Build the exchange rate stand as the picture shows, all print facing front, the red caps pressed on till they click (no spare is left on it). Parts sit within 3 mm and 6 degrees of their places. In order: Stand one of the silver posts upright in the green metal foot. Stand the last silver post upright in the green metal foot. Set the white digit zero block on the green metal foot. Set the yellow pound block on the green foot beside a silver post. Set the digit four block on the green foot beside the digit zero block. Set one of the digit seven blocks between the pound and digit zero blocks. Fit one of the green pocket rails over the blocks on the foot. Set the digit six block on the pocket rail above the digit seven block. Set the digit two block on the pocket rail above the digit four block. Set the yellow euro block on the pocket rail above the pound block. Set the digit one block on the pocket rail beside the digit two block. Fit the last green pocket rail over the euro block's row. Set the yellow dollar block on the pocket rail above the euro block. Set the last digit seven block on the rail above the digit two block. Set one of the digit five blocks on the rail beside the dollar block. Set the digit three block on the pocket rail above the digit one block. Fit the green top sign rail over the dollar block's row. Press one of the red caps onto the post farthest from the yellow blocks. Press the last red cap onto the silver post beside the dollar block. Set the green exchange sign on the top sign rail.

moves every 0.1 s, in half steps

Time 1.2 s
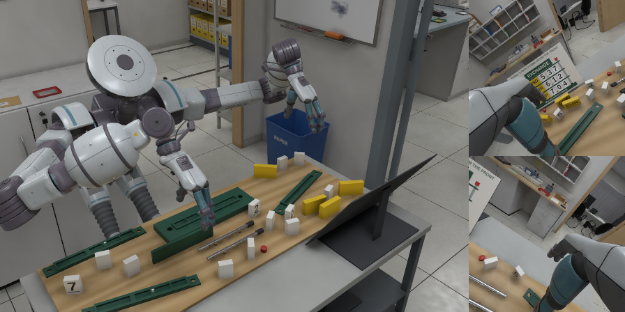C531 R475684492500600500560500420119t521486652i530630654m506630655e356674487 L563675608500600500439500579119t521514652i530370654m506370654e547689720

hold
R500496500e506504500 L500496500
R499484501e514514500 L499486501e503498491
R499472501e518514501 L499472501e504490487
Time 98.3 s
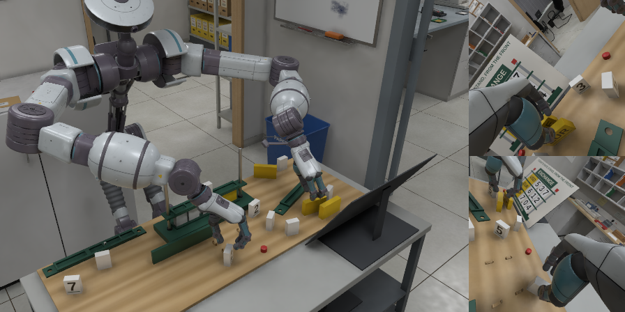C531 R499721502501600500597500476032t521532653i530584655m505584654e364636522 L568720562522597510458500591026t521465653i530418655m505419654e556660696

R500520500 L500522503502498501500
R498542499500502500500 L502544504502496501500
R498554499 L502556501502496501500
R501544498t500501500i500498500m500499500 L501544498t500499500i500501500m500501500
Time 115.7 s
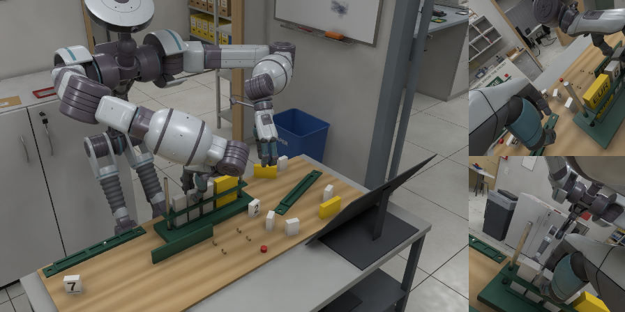C531 R469709546479597510438479576014t521541653i529575654m506575655e400620534 L529701586500600500471500596031t521468653i530417655m506416655e556652722

R492498514479500484500 L500496500
R494500515484500485500
R496500512488500489500e474494491
R496502505498500489500e469512484
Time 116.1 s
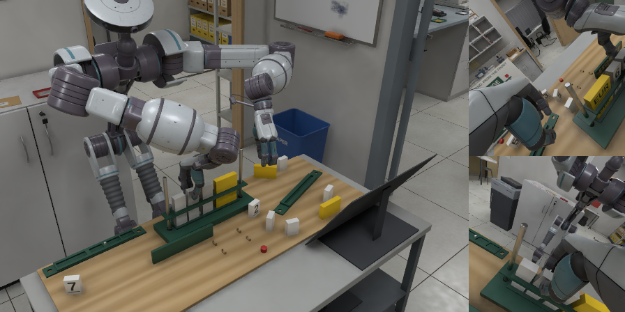C531 R468709548489599496437496577014t521541653i529575654m506575655e394615533 L529700586500600500471500596031t521468653i530417655m506416655e556651722

R495504496505500486500
R490506493510498487500
R490502493507498490500
R494504498
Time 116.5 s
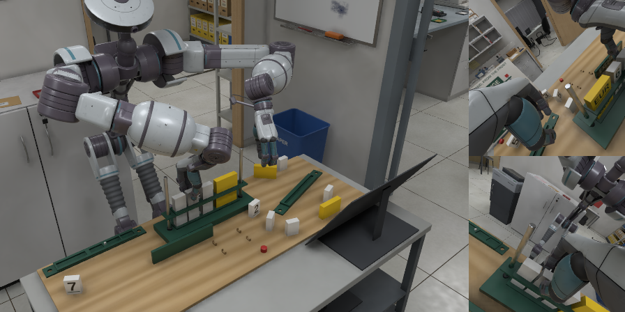C531 R467710547497600500436498577014t521541653i529575654m506575655e387618529 L529701586500600500471500596031t521468653i530417655m506416655e556651722

R498504499501500498500
hold
hold
hold
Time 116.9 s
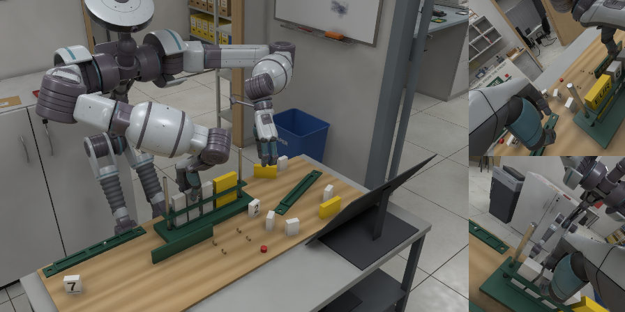C531 R467710547498600500436498577014t521541653i529575654m506575654e386618529 L529701586500600500471500596031t521468653i530417655m506416655e556651722

Rt501516495i500489496m500493497 L519496514
R500500500t500505499i500496499m500498499 L542492531
Rt500499500i500501500m500501500 L567494550
L576498559
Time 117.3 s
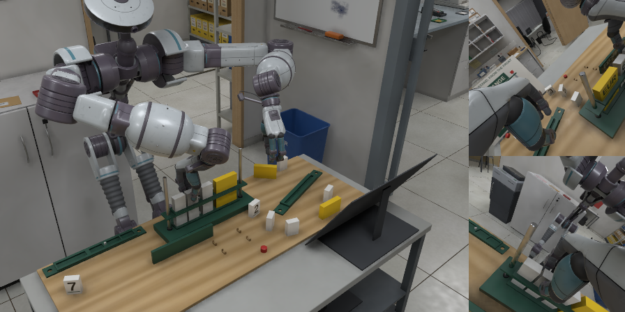C531 R467710547498600501436498577017t521539653i529577654m506576655e386618529 L538700593500600500471500596031t521468653i530417655m506416655e554651729

Ri500501500m500501500 L568504553
R500498500t500500499i500501500m500501500 L550508537
R498480499t500498500i500503500m500503500 L526508519
R494458501i500502500m500502500 Le498492506
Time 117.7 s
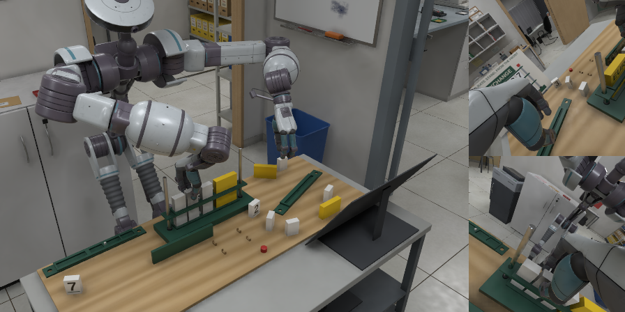C531 R467708547498600500436498577021t521537653i529579654m506578655e386618529 L547701600500600500471500596031t521468653i530417655m506416655e552651740

R469442512t500495500i500504500m500505500
R435442524498502499500t500498500i500502500m500503500e428460493
R402450527497502498500t500495500i500505500m500505500e397458491
R383464523498502496500t500493501i500507500m500507500e382466491
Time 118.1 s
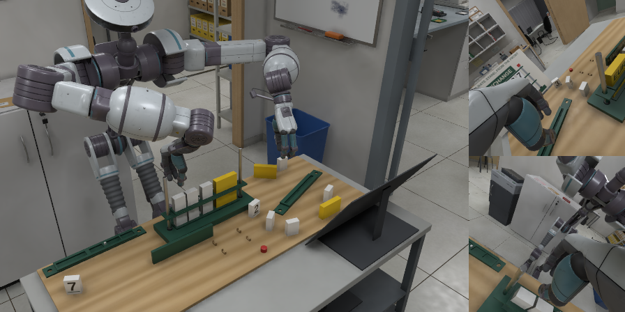C531 R456698551499600499436501577028t521534653i529582655m506582655e373610528 L547700600500600500471500596031t521468653i530417655m506416655e552649740

R375488507500502497500t500490501i500510500m500510500e374486491
R375504487500504500500m500508500e373502493
R381524466500504500500e379518495
R389538452e385528497
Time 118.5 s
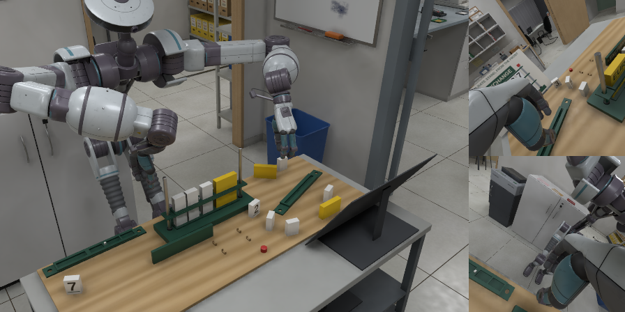C531 R428699548502600497438503578047t521524654i529592655m506592655e347609527 L547701600500600500471500596031t521468653i530417655m506416655e552650740

R398548439e403532500
R406556432e414538501
R415562424500502503500e429540502
R421562419e440538503
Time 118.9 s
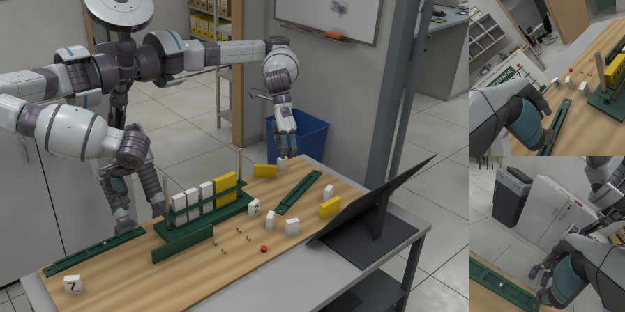C531 R410710534502600498439502579047t521524654i529592655m506592655e329617527 L547701600500600500471500596031t521468653i530417655m506416655e552650740

R425562414500502503500e448538503
R427560413500502503500e452552501
R434556421502502504500e461558498
R445556437502500504500e476546499
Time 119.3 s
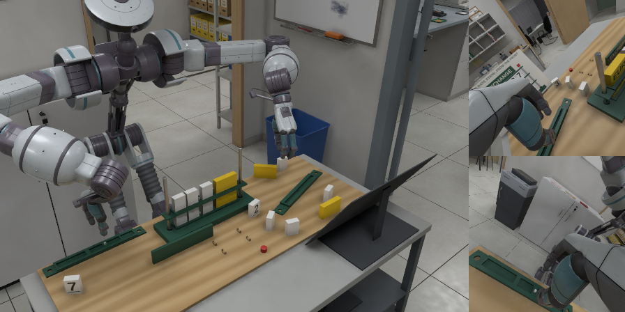C531 R396721518500600501440499580047t521524654i529592655m506592655e319627527 L547700600500600500471500596031t521468653i530417655m506416655e552649740

R467552460500500503500e494528498
R486548485e502520497
R500532497e508510496
R502518501e507504498
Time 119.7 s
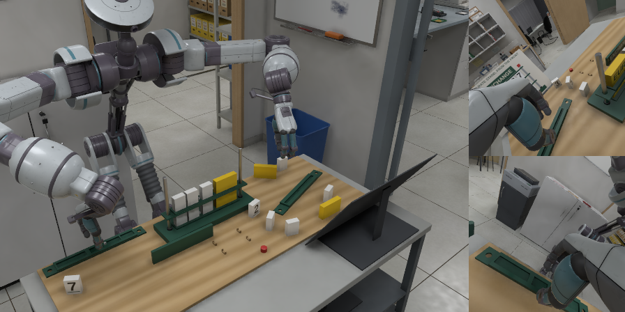C531 R393729515499600501440499580047t521524654i529592655m506592655e318631527 L547701600500600500471500596031t521468653i530417655m506416655e552649740

hold
hold
hold
hold
hold
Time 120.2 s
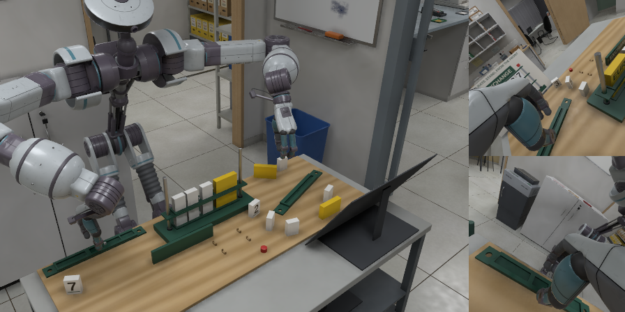C531 R393730515499600500440499580047t521524654i529592655m506592655e319631527 L547701600500600500471500596031t521468653i530417655m506416655e552649740

R500518500
R500534497
R500542497
R501532498t500504500i500498500m500498500
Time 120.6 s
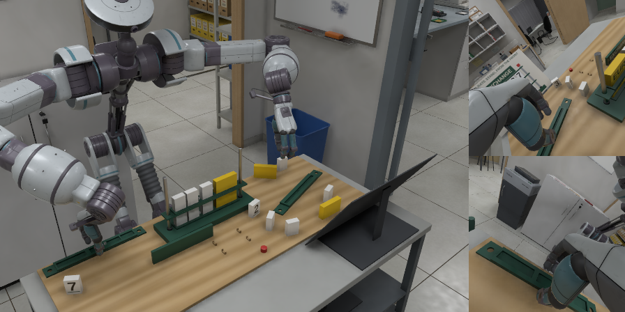C531 R393736515499600501440499580047t521524654i529592655m506592655e320634526 L547701600500600500471500596031t521468653i530417655m506416655e552649740

R502522501t500508500i500495500m500494500e502522497
R500512500i500492500m500491500e498516499
Rt500506500m500494500e497506500
Rt500506499i500495500m500500499
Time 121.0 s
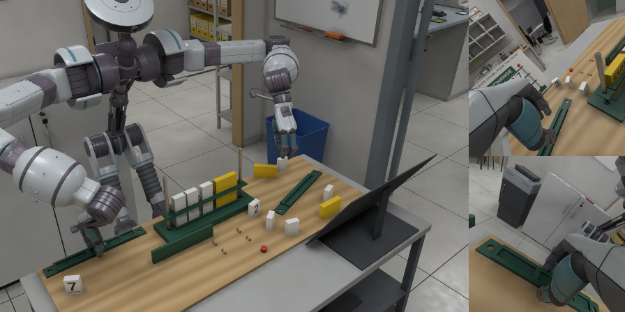C531 R393737515499600500440500580037t521528654i529586655m506586655e320636526 L547700600500600500471500596031t521468653i530417655m506416655e552649740

Ri500499499m500499499
Rt501509498i500497499m500497499
Rt501513497i500494498m500495499
R499504502i500494499
hold
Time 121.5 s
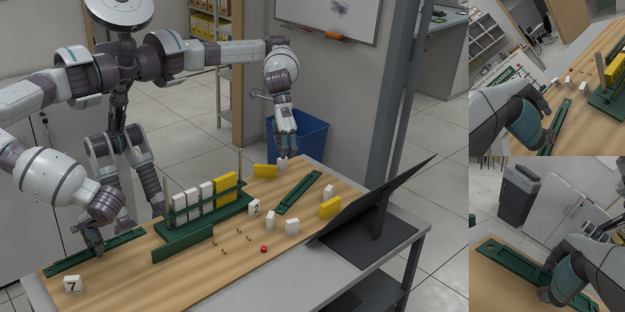C531 R393738515499600500439500580036t521529653i529585654m506585654e320636526 L547701600500600500471500596031t521468653i530417655m506416655e552649740

hold
R498502503
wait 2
R497502500
R497500500
R497494500
R499474502
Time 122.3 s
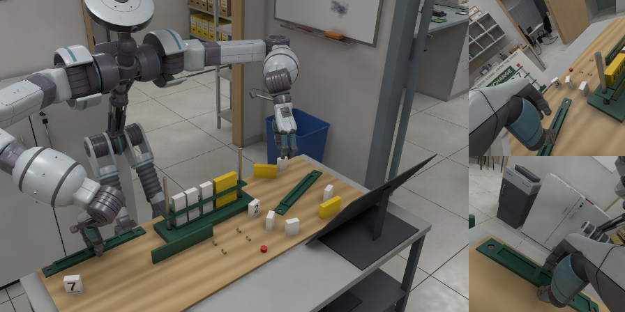C531 R393737515499600500439499580035t521529653i529585654m506585654e319636526 L547701600500600500471500596031t521468653i530417655m506416655e552649740

R502452501503502500500
R506432502503512500500e488476506
R509424504504526501500e484472508
R517430508506546502500e478482509
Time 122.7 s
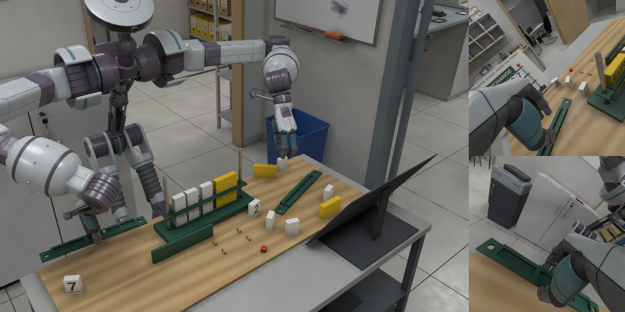C531 R394723516499600502450498586035t521529653i529585654m506585654e317632527 L547701600500600500471500596031t521468653i530417655m506416655e552649740

R521444508507562500500e473494510
R524456511509570502500e463500512
R527456510508572499500e456498515
R529456514510574497500e450504517
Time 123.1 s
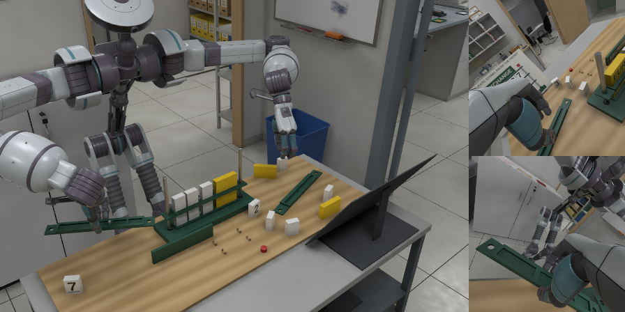C531 R400714518501600507496493600035t521529653i529585654m506585654e310631529 L547701600500600500471500596031t521468653i530417655m506416655e552650740

R529452514511574496500e440504523
R532448517509572494500e437502528 Le500498500
R537444518508572493500e433502533
R542442521506572492500e431502536
